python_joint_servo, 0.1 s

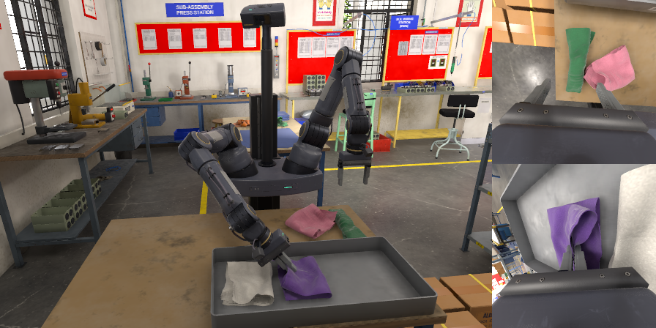R joints 16 76 30 61 -12 41 5, 637 -28 50, 12 64 -76, -6 -76 -65, 3. L joints -2 9 -13 126 -26 44 8, 331 282 198, 0 0 -100, -1 -100 0, 90. Torso joints 580. Base. Camera 1442 -224 665, -95 8 -32, 9 100 -3
right.servo_j([0.271, 1.330, 0.523, 1.071, -0.217, 0.708, 0.084])
right.gripper.move(0.003)
left.servo_j([-0.037, 0.159, -0.220, 2.203, -0.447, 0.772, 0.136])
left.gripper.move(0.090)
torso.move(0.580)
base.move(0.000, 0.000, 0.000)

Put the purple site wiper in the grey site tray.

right.servo_j([0.301, 1.363, 0.540, 1.050, -0.210, 0.713, 0.043])
right.gripper.move(0.000)
